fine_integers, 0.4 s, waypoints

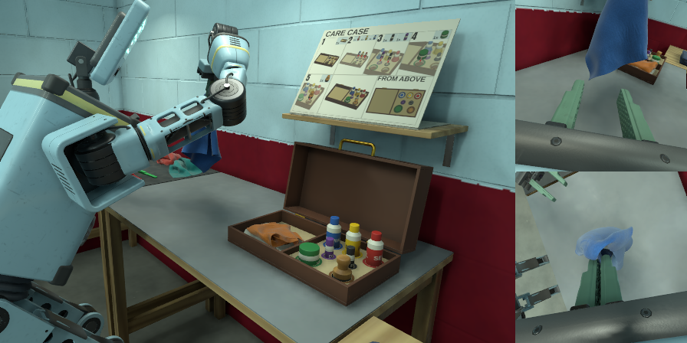R 528 -39 404, 3 42 -91, 98 -17 -5, 2. L 459 191 206, 45 -88 -14, -89 -45 -1, 41. Base. Camera -246 -1086 477, 67 70 -25, 72 -69 3
52822,-3928,40369,-21502,-17829,-4326,241,45920,19097,20568,16681,-10367,14660,4129,0,0,0

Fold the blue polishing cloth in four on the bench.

52809,-3866,40431,-23463,-15035,-3624,157,45907,19137,20571,16681,-10365,14661,4129,2,-3,-3
